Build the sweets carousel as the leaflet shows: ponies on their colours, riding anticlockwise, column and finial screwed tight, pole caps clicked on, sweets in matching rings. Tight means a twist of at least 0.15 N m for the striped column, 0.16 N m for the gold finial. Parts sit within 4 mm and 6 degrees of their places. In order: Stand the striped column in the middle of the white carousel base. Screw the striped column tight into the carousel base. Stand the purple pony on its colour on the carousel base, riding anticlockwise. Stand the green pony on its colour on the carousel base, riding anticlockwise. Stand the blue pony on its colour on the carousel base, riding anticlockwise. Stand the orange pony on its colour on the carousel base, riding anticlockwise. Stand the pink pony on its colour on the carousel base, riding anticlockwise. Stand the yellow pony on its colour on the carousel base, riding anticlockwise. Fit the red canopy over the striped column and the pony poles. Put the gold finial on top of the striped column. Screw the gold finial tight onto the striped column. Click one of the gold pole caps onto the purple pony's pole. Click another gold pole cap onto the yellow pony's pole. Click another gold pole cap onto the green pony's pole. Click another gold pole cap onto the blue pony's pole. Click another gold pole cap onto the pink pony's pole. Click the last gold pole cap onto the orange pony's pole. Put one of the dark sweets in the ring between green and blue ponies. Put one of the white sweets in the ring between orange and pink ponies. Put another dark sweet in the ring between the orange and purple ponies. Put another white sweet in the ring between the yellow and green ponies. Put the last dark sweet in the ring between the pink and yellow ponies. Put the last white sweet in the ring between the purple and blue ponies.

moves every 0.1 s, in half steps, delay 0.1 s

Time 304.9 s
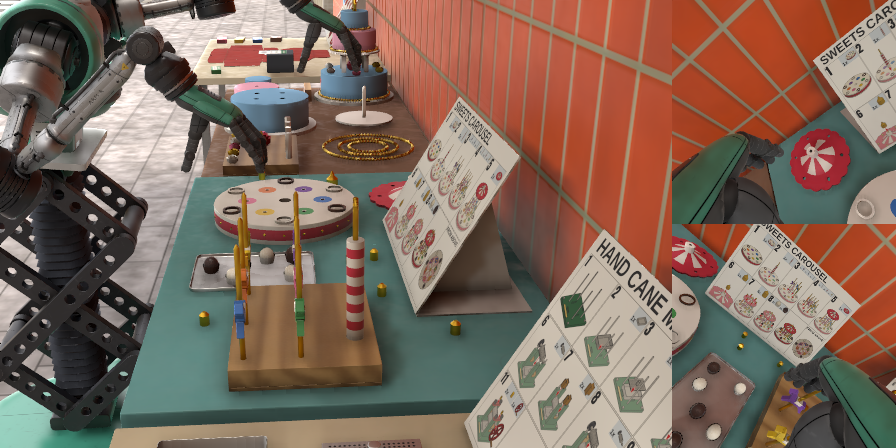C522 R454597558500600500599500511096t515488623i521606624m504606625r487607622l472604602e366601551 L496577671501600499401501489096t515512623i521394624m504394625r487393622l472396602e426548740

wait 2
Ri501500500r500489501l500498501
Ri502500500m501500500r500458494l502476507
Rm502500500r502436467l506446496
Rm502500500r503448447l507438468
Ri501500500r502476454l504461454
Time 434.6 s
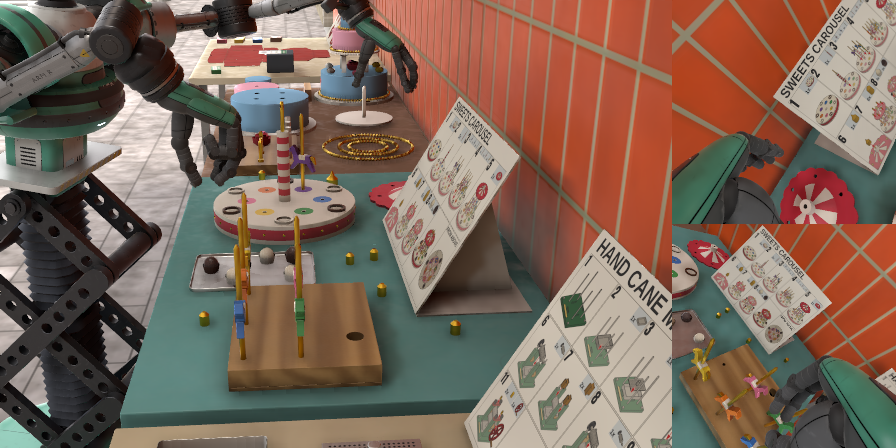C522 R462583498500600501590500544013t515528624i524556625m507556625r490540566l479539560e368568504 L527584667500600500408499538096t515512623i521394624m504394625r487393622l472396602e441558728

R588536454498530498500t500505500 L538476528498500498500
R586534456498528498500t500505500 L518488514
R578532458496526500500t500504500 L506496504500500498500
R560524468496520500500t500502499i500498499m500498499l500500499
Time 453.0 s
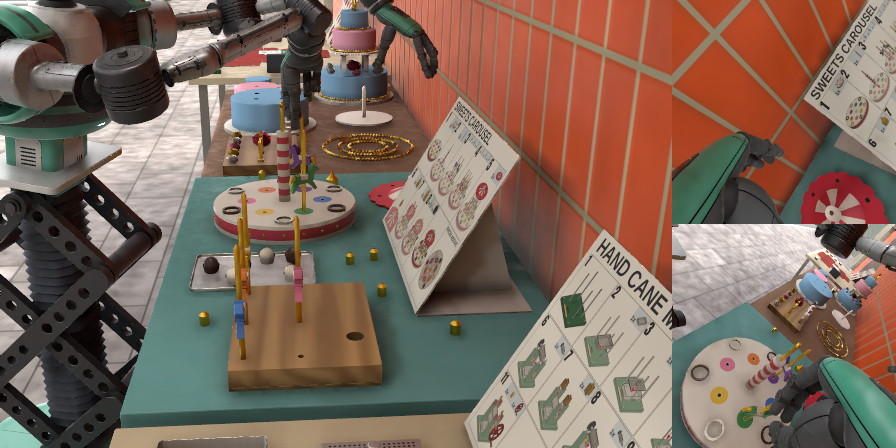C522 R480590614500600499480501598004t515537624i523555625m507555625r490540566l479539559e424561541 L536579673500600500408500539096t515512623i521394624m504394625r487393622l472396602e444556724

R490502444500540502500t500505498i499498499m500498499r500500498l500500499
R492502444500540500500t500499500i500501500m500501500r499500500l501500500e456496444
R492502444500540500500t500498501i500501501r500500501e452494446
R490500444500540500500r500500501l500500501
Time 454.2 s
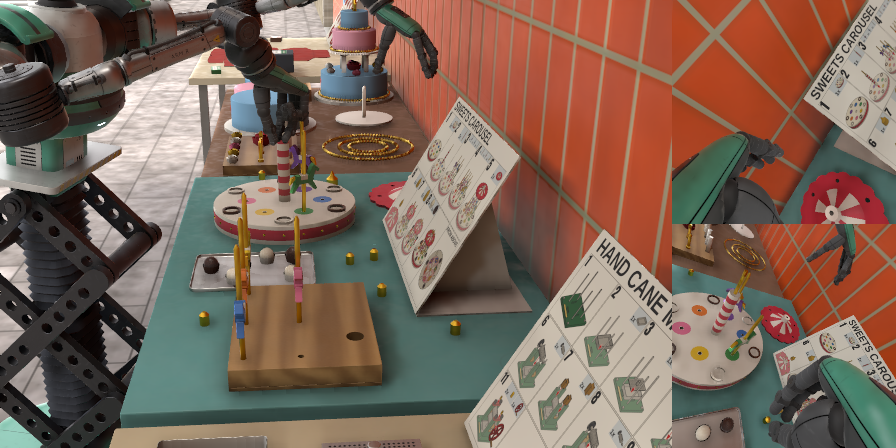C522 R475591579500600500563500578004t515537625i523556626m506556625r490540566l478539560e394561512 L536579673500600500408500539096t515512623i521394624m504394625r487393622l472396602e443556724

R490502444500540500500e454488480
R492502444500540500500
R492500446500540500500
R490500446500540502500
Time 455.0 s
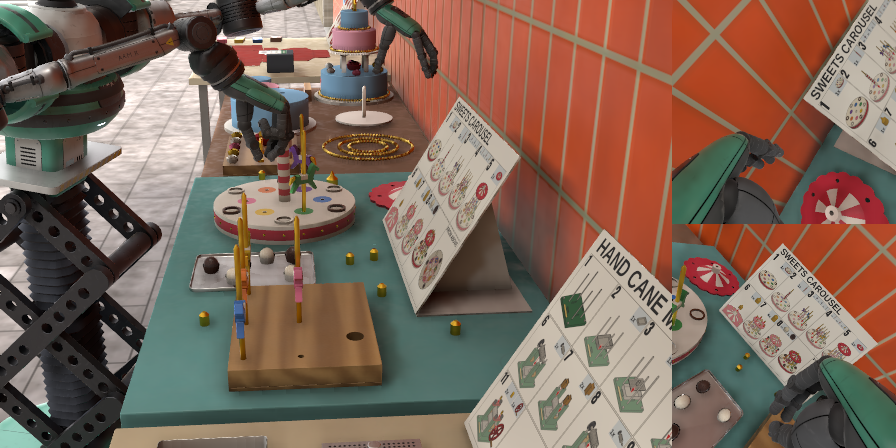C522 R471592557500600500595500532004t515537625i523556626m506556625r490540566l478539560e377559505 L536579673500600500408500539096t515512623i521394624m504394625r487393622l472396602e444556724

R492502444500540500500
R490502444500540500500
R490500446500540500500
R490502444500540500500
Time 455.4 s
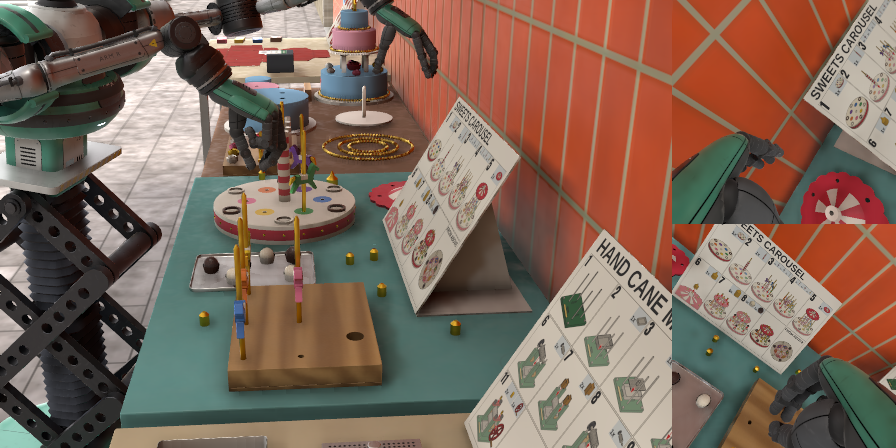C522 R470592545500600500600500505004t515537625i523556626m506556625r490540566l478539560e371559504 L536579673500600500408500539096t515512623i521394624m504394625r487393622l472396602e444556724

R492502444498540500500
R490502444498540502500
R490500444500540500500
R492500444500540500500
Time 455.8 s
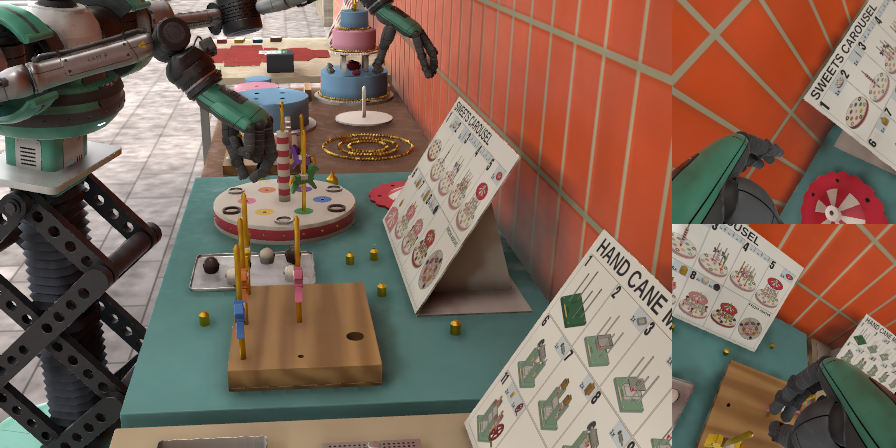C522 R468593534500600500597500477004t515537625i523556626m506556625r490540566l478539560e367559503 L536579673500600500408500539096t515512623i521394624m504394625r487393622l472396602e444556724

R492502444500540500500
R492502446498540500500
R490502446498540500500
R490500446500540500500
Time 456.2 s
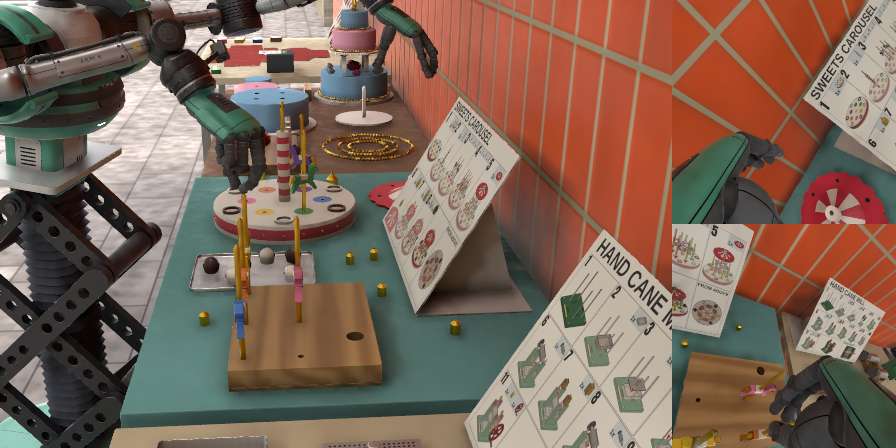C522 R466593523500600500587500451004t515537625i523556626m506556625r490540566l478539560e365559503 L536579673500600500408500539096t515512623i521394624m504394625r487393622l472396602e444556724

R490500444500540502500
R492502444500540502500
R492502444500540500500
R492502444498540500500e506494500
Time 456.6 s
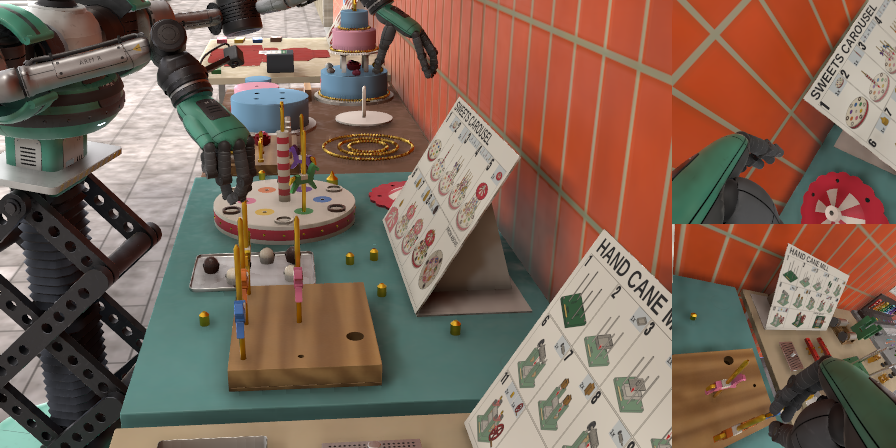C522 R464593513500600500573500431004t515537625i523556626m506556625r490540566l478539560e366559503 L536579673500600500408500539096t515512623i521394624m504394625r487393622l472396602e443556724

R490502446498540500500
R490500446498540500500
R490502446500540500500
R492500444500540500500
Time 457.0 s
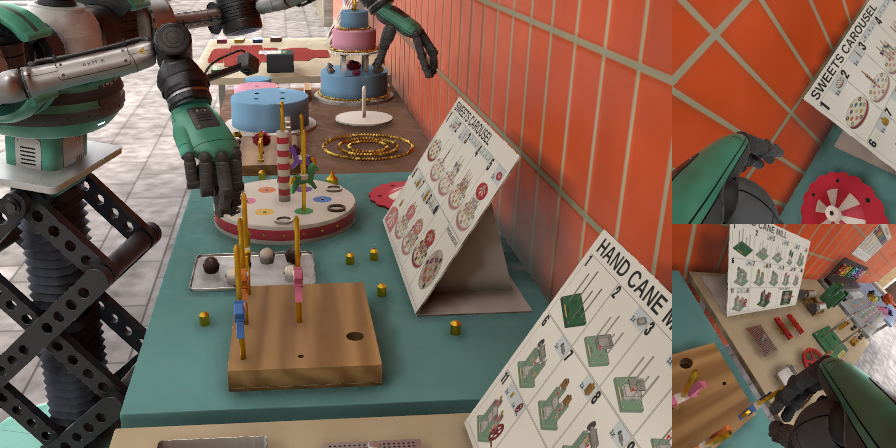C522 R462594500500600500548500412004t515537625i523556626m506556625r490540566l478539560e367558503 L536579673500600500408500539096t515512623i521394624m504394625r487393622l472396602e443555724

R492502446500540500500
R492502452500536502500
R494502462500528502500
R496500478498516500500
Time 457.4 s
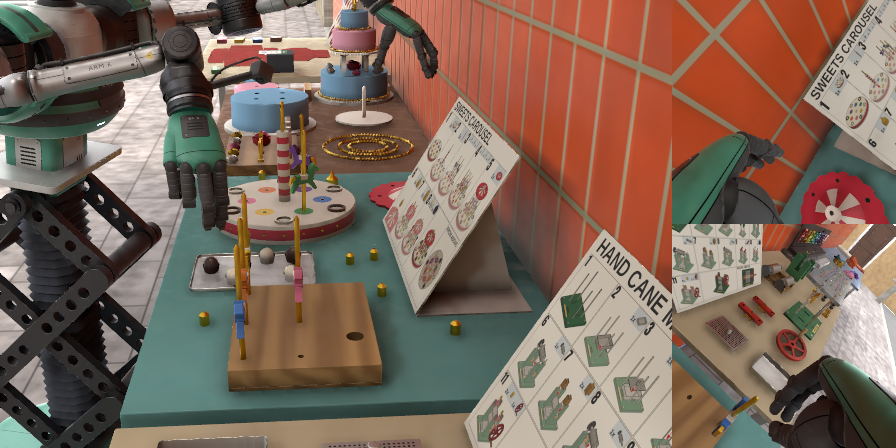C522 R461594490500600500522500403004t515537625i523556626m506556625r490540566l478539560e370559504 L536579673500600500408500539096t515512623i521394624m504394625r487393622l472396602e443555724

R498500492
hold
R500500500500500500500
hold
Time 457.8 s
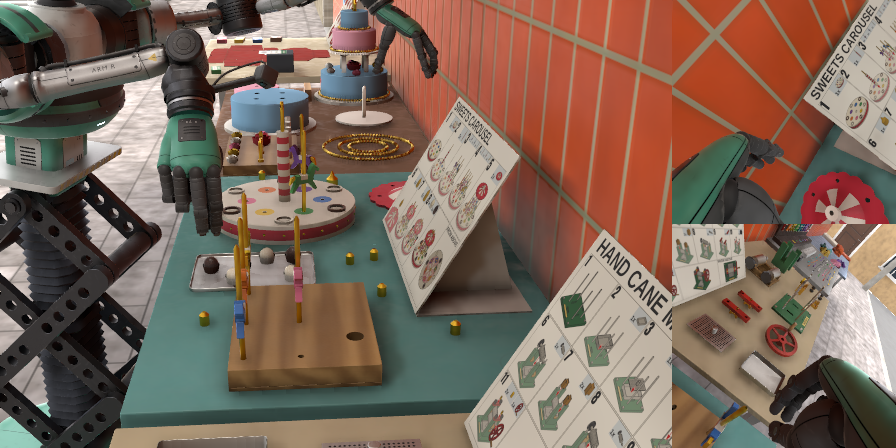C522 R460595487500600500515500401004t515537625i523556626m506556625r490540566l478539560e371559504 L536579673500600500408500539096t515512623i521394624m504394625r487393622l472396602e443555724

hold
Rt500495500i499501500
hold
Rt500495500
Rt499494500i499500500
Rt499493500
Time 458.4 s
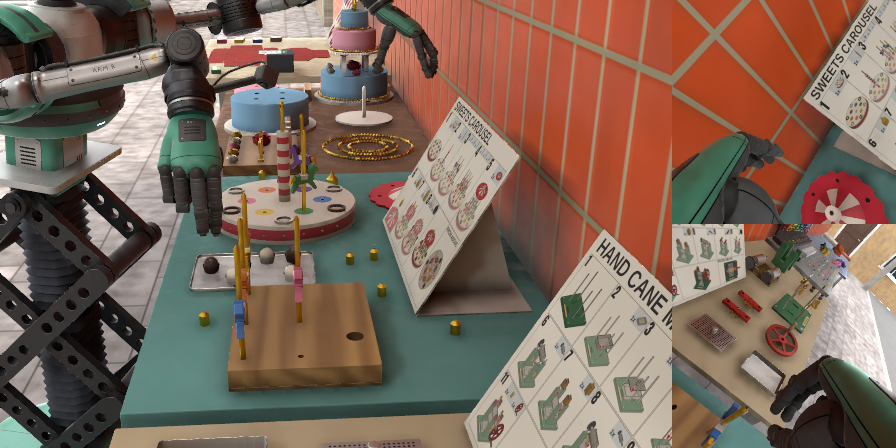C522 R460595487500600500515500401009t515533625i522557626m506556625r490540566l478539560e372559504 L536579673500600500408500539096t515512623i521394624m504394625r487393622l472396602e443555724

Rt499493500
Rt499493500i499500500
hold
hold
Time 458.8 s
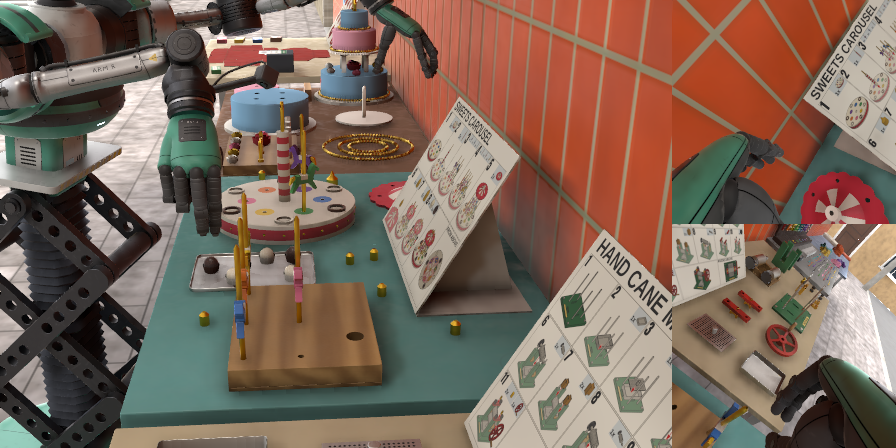C522 R460595487500600500515500401016t514526625i522557626m506556625r490540566l478539560e372559504 L536579673500600500408500539096t515512623i521394624m504394625r487393622l472396602e443555724

Rt500499500
hold
hold
R522504502
R542514502
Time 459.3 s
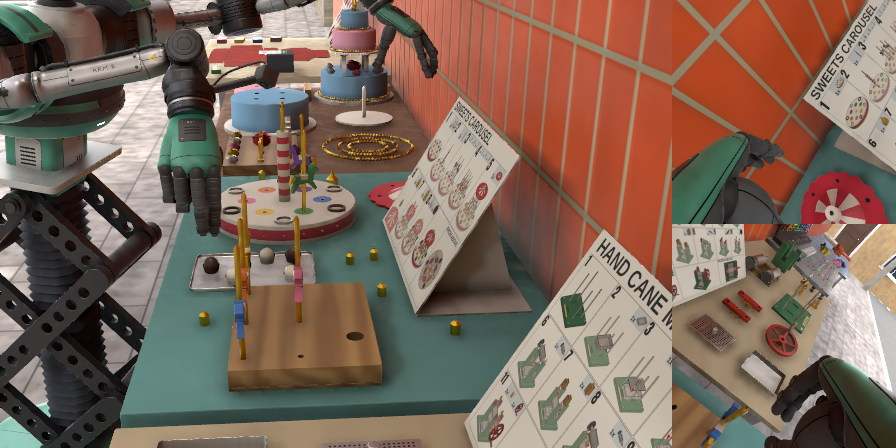C522 R460595487500600500515500401019t514522625i521557626m506556625r490540566l478539560e372559504 L536579673500600500408500539096t515512623i521394624m504394625r487393622l472396602e443555724

R546534502
R534550502
R516550506
R502536508e502502500
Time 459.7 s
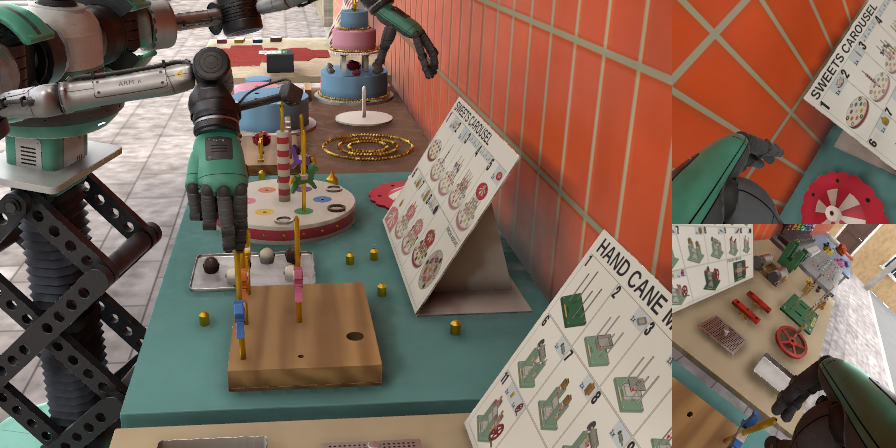C522 R469602487499600500515500401020t514522625i521557626m506556625r490540566l478539560e379561506 L536579673500600500408500539096t515512623i521394624m504394625r487393622l472396602e443555724

R498518508
R498506504
hold
hold
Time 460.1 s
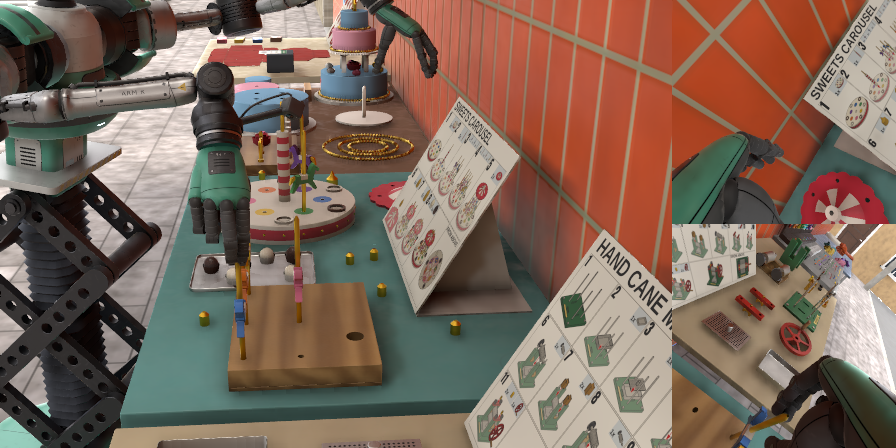C522 R468606489500600500515500401020t514522625i521557626m506556625r490540566l478539560e379561506 L536579673500600500408500539096t515512623i521394624m504394625r487393622l472396602e444556724

hold
Rt499503501
Rt500510499
Rt501511498
Rt502512497
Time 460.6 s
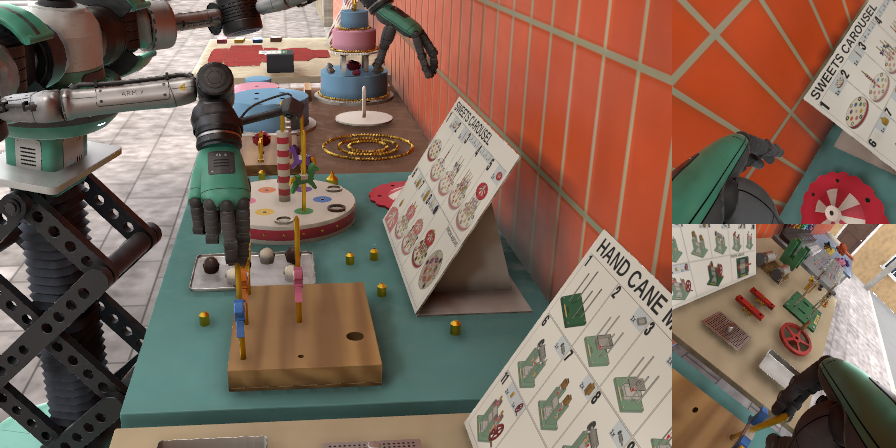C522 R468606488500600500515500401014t513527625i521557626m506556625r490540566l478539560e379561506 L536579673500600500408500539096t515512623i521394624m504394625r487393622l472396602e444556724

Rt502510498
hold
Rt501506499
Rt501506499
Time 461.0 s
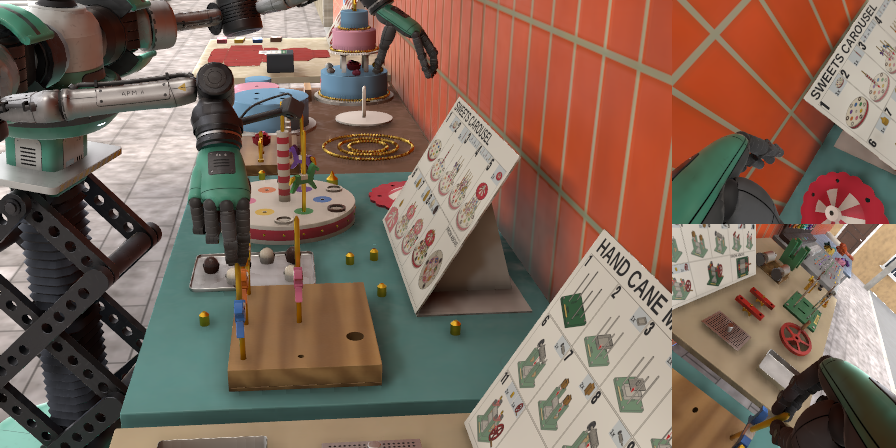C522 R468606488500600500515500401004t515538622i521557626m506557625r490540566l478539560e379561506 L536579673500600500408500539096t515512623i521394624m504394625r487393622l472396602e444556724

Rt501506499i500501500
Ri501502500
Rt500504499i501502500m500499500
Ri500500499
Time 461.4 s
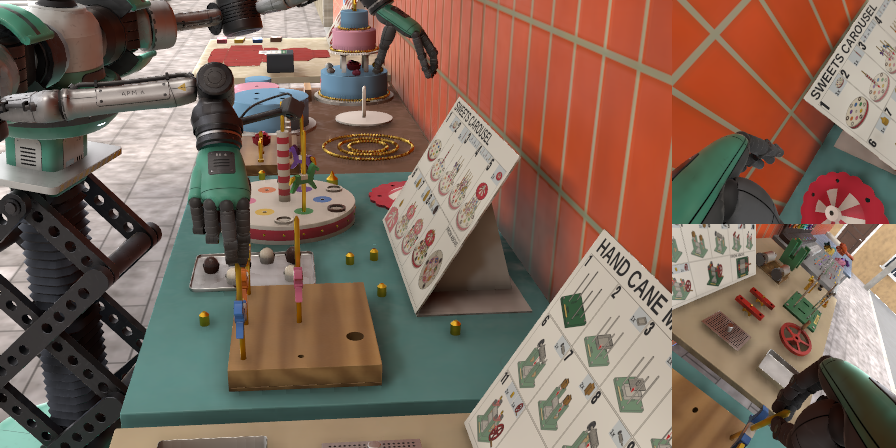C522 R468606488500600500515500401002t516542622i522560626m506557626r490540566l478539560e379561506 L536579673500600500408500539096t515512623i521394624m504394625r487393622l472396602e444556724

Ri499496498m500498499
R500492500t499502499
R500482500
R500472500
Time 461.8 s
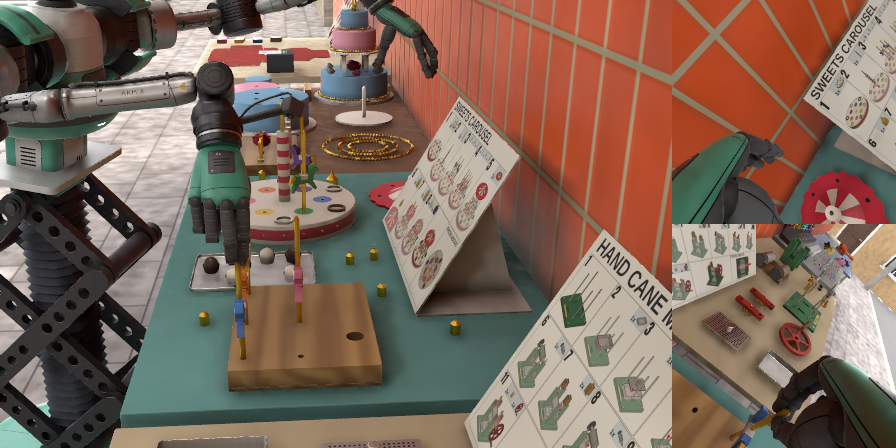C522 R468605488500600500515500401001t516542622i521559625m506557625r490540566l478539560e379561506 L536579673500600500408500539096t515512623i521394624m504394625r487393622l472396602e444556724

R498470500
R498474500
hold
hold
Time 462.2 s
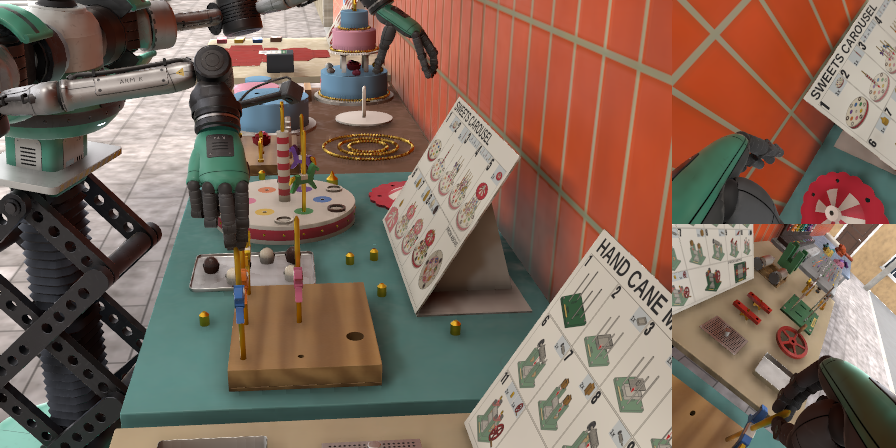C522 R468600488500600500515500401001t515541622i521559625m506557625r490540566l478539560e379560506 L536579673500600500408500539096t515512623i521394624m504394625r487393622l472396602e444556724

hold
R500480500
R500458500
R500432502
R500418506
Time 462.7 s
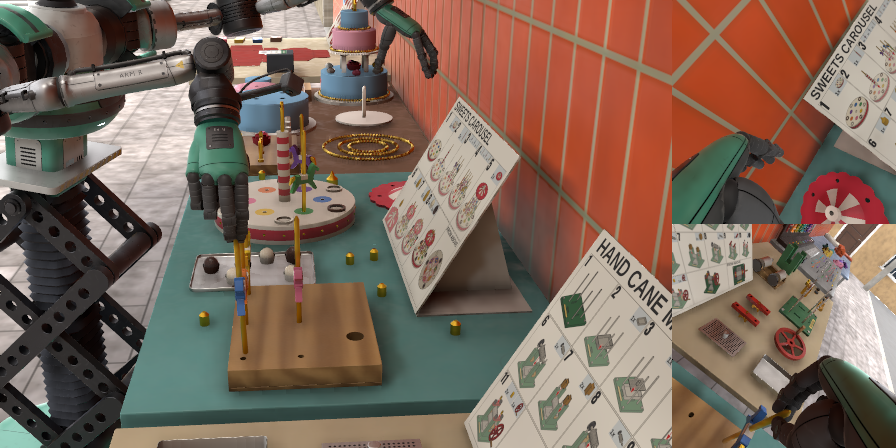C522 R468596488500600500515500401001t515542622i521559625m506557625r490540566l478539560e379559506 L536579673500600500408500539096t515512623i521394624m504394625r487393622l472396602e444556724

R504410516500498500500
R508412528500496500500
R514422546500492500500e530470512
R518436564500490500500
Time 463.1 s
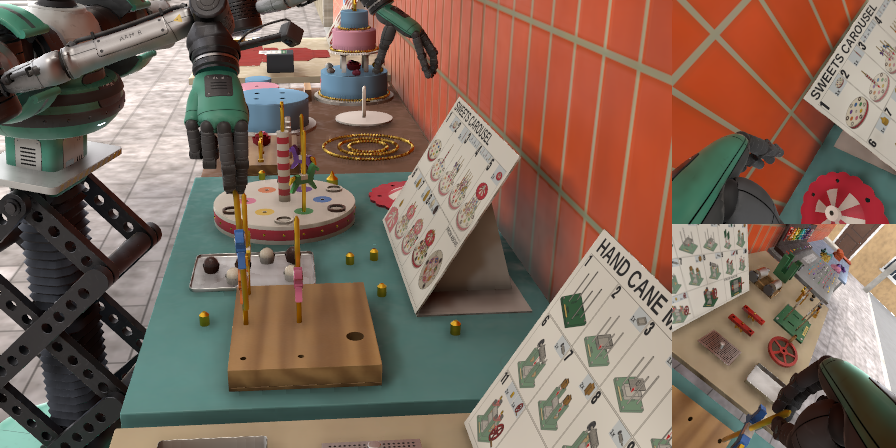C522 R469579491500600500516500401001t515542622i521559625m506557625r490540566l478539560e383555507 L536579673500600500408500539096t515512623i521394624m504394625r487393622l472396602e444556724

R524456588500486500500
R530476604500484502500
R532492612500480502500
R534500612500476500500e542494522
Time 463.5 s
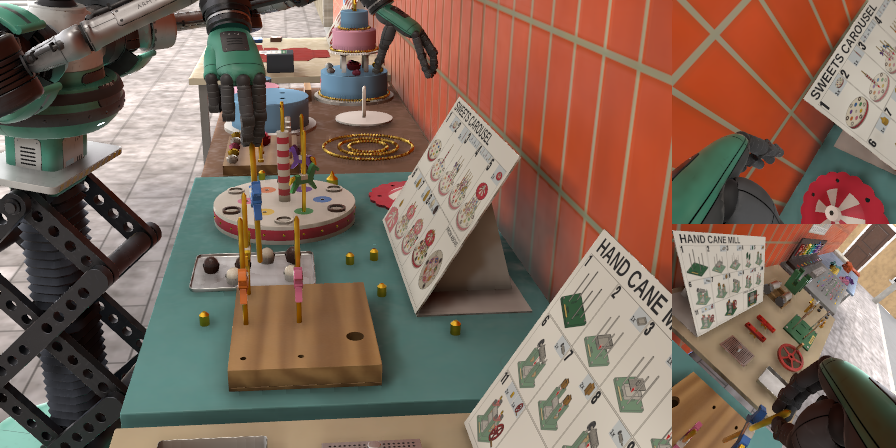C522 R473570504500600500524500403001t515542622i521559625m506557625r490540566l478539560e390551510 L536579673500600500408500539096t515512623i521394624m504394625r487393622l472396602e443556724

R532504612500472500500e538492522
R532504612500468500500e542494526
R532504614502466500500e542496528
R532506612502462500500e540498528
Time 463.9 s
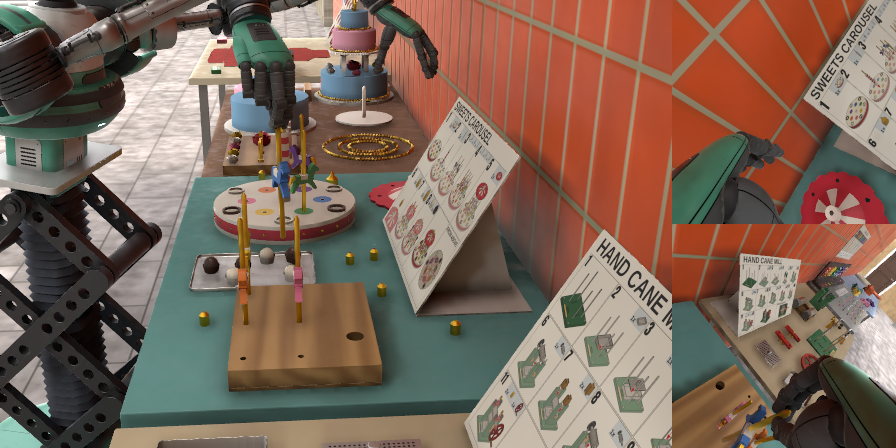C522 R481570530500600499543499409001t515542622i521559625m506557625r490540566l478539560e398550515 L536579673500600500408500539096t515512623i521394624m504394625r487393622l472396602e444556724

R530506606500460500500e538500528
R530504598500460500500e532498526
R526504592502462500500
R524502588502462500500
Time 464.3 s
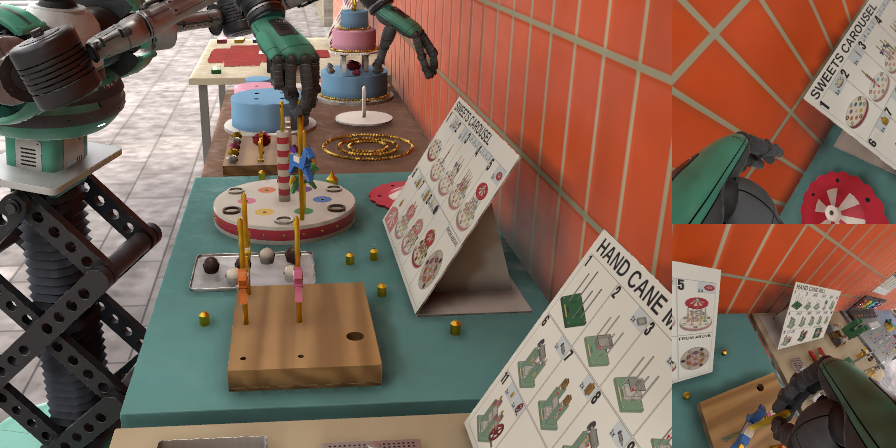C522 R486571549500600499562500422001t515542622i521559625m506557625r490540566l478539560e406550521 L536579673500600500408500539096t515512623i521394624m504394625r487393622l472396602e444556724

R522504584500460500500
R524502580500460498500
R522502576502460498500
R522502572502460500500
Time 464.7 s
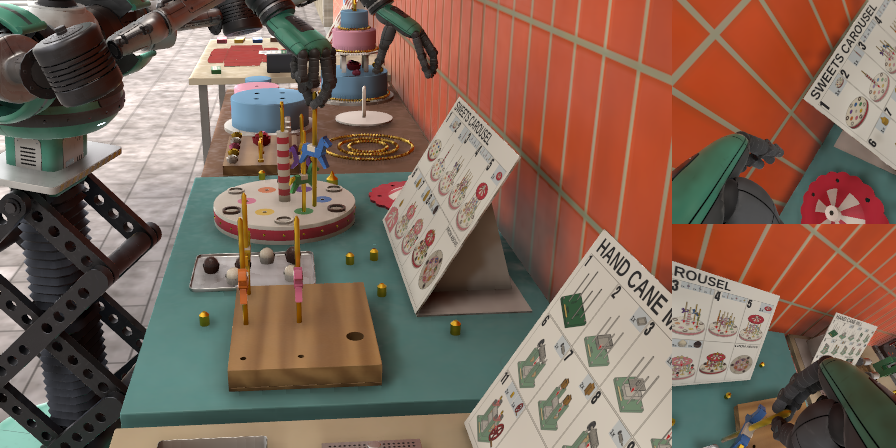C522 R492572568499600499583500444001t515542622i521559625m506557625r490540566l478539560e412550526 L536579673500600500408500539096t515512623i521394624m504394625r487393622l472396602e443556724

R520502570500460500500e518496522
R518504568500460498500
R518502566500460498500
R518504564502460500500
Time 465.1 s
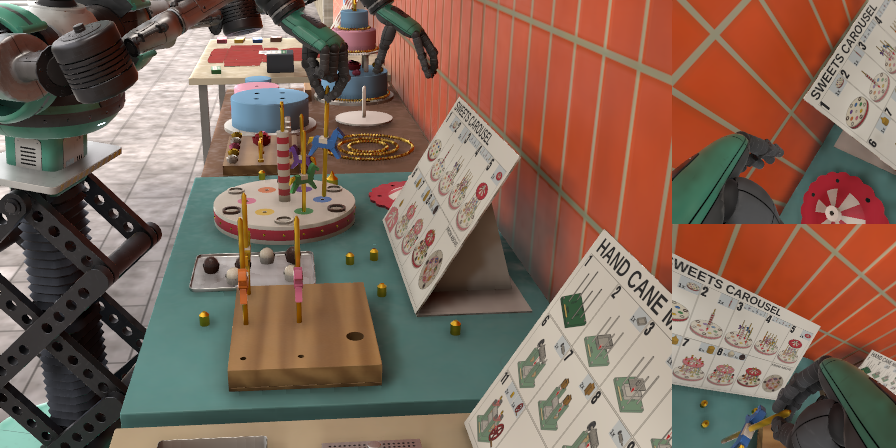C522 R496573581499600499594500466001t515542622i521559625m506557625r490540566l478539560e416550531 L536579673500600500408500539096t515512623i521394624m504394625r487393622l472396602e443555724

R516502564502462500500
R514502562502462500500
R512500560500460498500
R510502558500460498500
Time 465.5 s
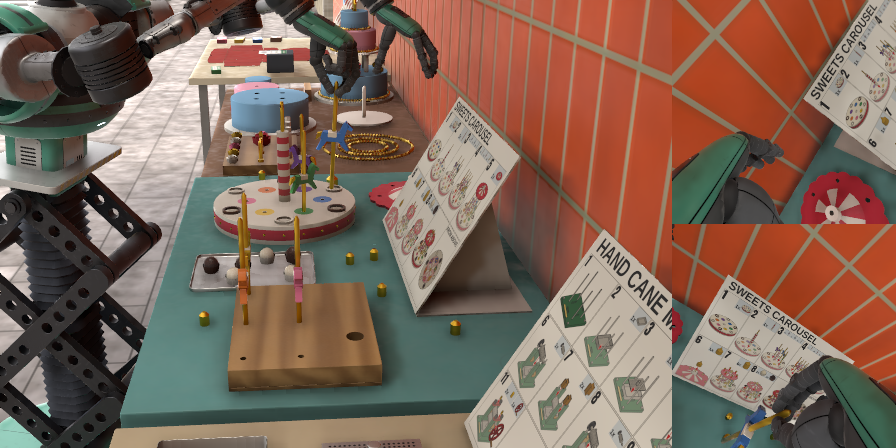C522 R500574595499600500600501496001t515542622i521559625m506557625r490540566l478539560e420551536 L536579673500600500408500539096t515512623i521394624m504394625r487393622l472396602e443556724

R508502558500460498500
R506502556502460500500
R504502556502460500500e514502524
R500502556502462500500
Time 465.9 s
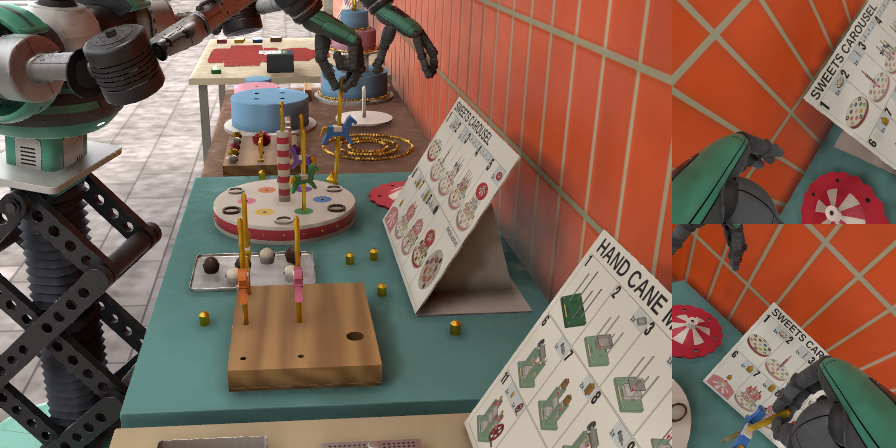C522 R502574607500600499597500524001t515542622i521559625m506557625r490540566l478539560e424553541 L536579673500600500408500539096t515512623i521394624m504394625r487393622l472396602e443555724

R498502554500462500500
R496500554500460498500
R494502552500460500500
R490502550502460500500
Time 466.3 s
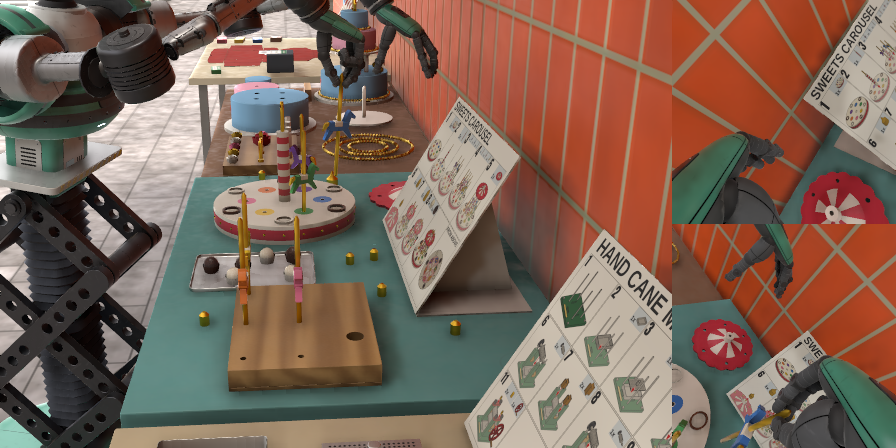C522 R502575618500600499587500550001t515542622i521559625m506557625r490540566l478539560e427554547 L536579673500600500408500539096t515512623i521394624m504394625r487393622l472396602e444556724

R488502548502460500500
R486502548500460500500
R484502546500462500500
R484502546500462500500
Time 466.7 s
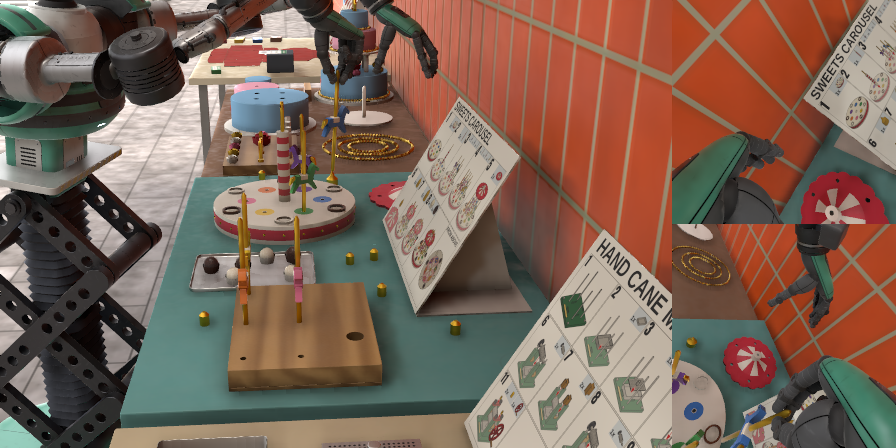C522 R499575628500600500570500572001t515542622i521559625m506557625r490540566l478539560e429555553 L536579673500600500408500539096t515512623i521394624m504394625r487393622l472396602e444556724

R484504544502460500500
R484506544502460500500e508500534
R484510540500460500500
R484516538500460498500
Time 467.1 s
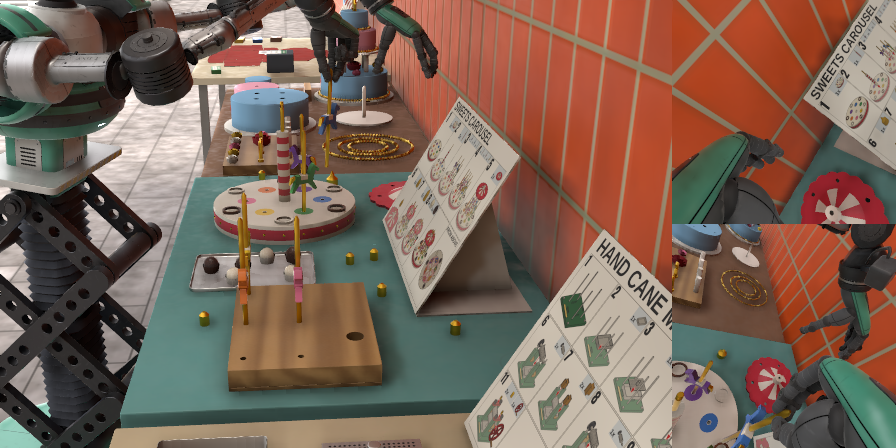C522 R496576637499600500548500588001t515542622i521559625m506557625r490540566l478539560e431557560 L536579673500600500408500539096t515512623i521394624m504394625r487393622l472396602e444556724

R486526534500460500500
R488530530500462500500
R492534524500462500500
R492538518500460500500e504506534
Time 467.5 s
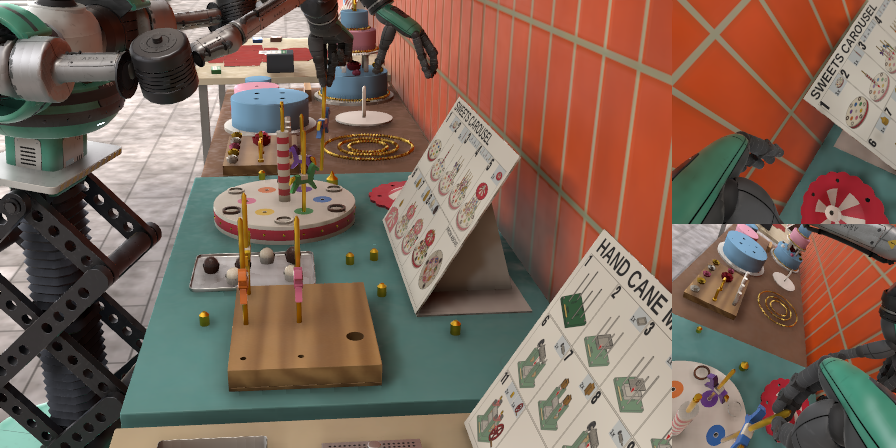C522 R494580644500600500525500597001t515542622i521559625m506557625r490540566l478539560e432558567 L536579673500600500408500539096t515512623i521394624m504394625r487393622l472396602e443556724

R494540512500460500500e502498530
R498540506500462500500e502494532
R500534502500472500500e500496526
R500530500500482500500e500500516
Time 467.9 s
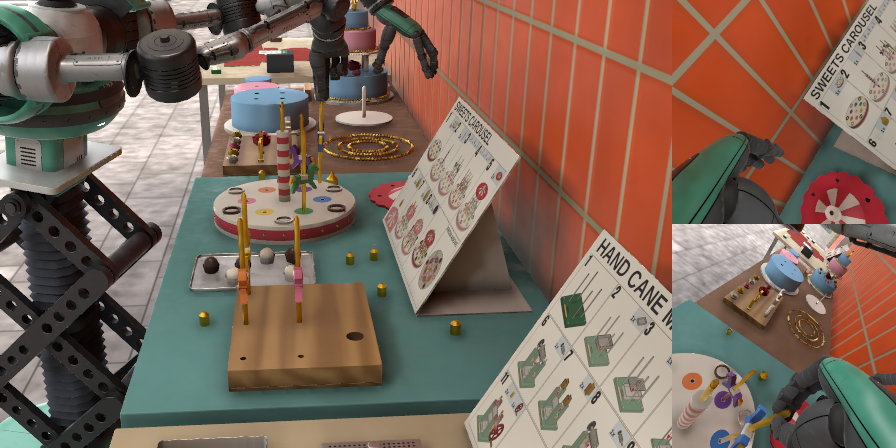C522 R493589647500600500495500600001t515542622i521559625m506557625r490540566l478539560e433559574 L536579673500600500408500539096t515512623i521394624m504394625r487393622l472396602e444556724

R500522500e500500504
R498516500
hold
hold
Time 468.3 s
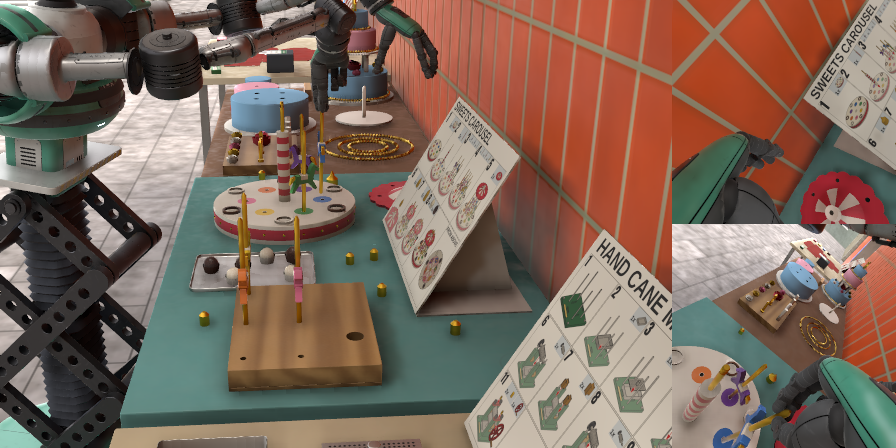C522 R493594647500600500486500599001t515542622i521559625m506557625r490540566l478539560e433559576 L536579673500600500408500539096t515512623i521394624m504394625r487393622l472396602e444556724

hold
hold
hold
hold
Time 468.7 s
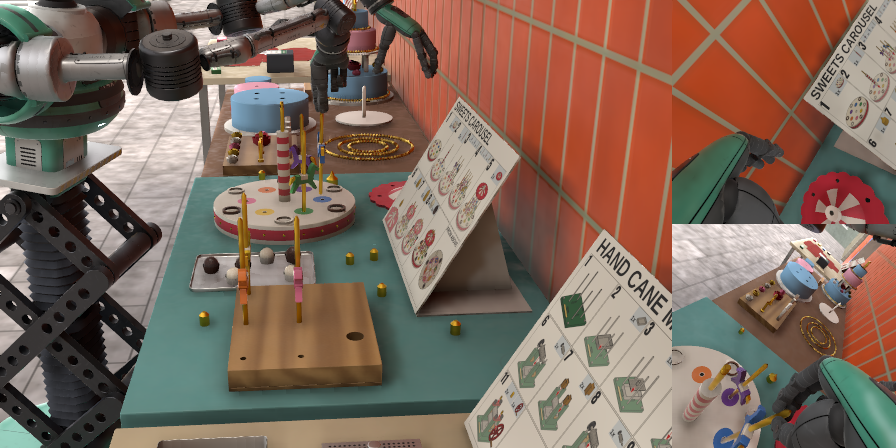C522 R492594647500600500487500599001t515542622i521559625m506557625r490540566l478539560e433559576 L536579673500600500408500539096t515512623i521394624m504394625r487393622l472396602e444556724

hold
R500500500
R502502502e500492504
R502506504e500490506
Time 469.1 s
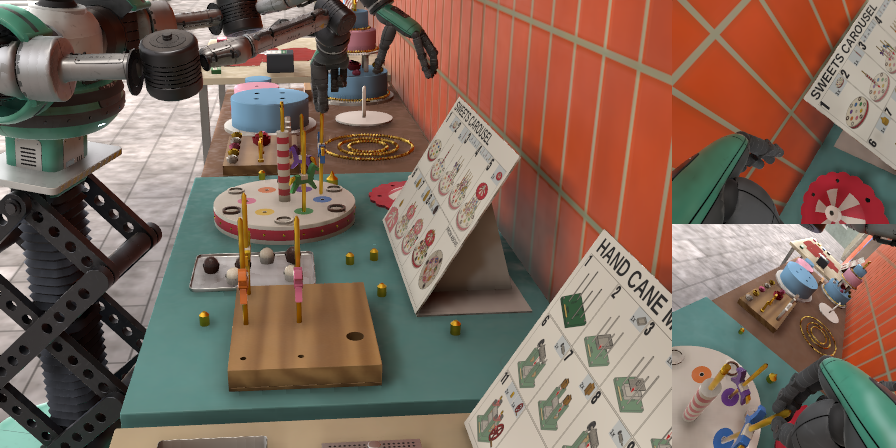C522 R493594647500600500487500599001t515542622i521559625m506557625r490540566l478539560e433559576 L536579673500600500408500539096t515512623i521394624m504394625r487393622l472396602e444556724

R502508506e500490506
R502510506e502494508
R502510506e502498508
R502506504e500496504
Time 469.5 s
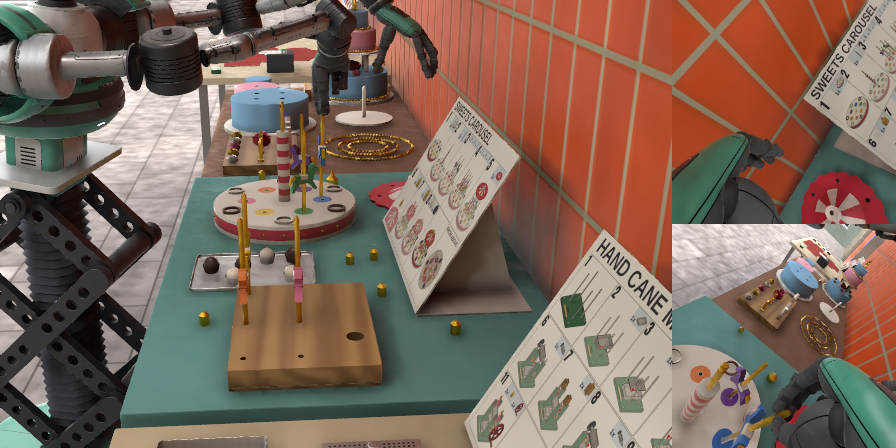C522 R493596648500600500487500599001t515542622i521559625m506557625r490540566l478539560e433557577 L536579673500600500408500539096t515512623i521394624m504394625r487393622l472396602e443556724

R502504504e500494506
Re500494504
hold
hold
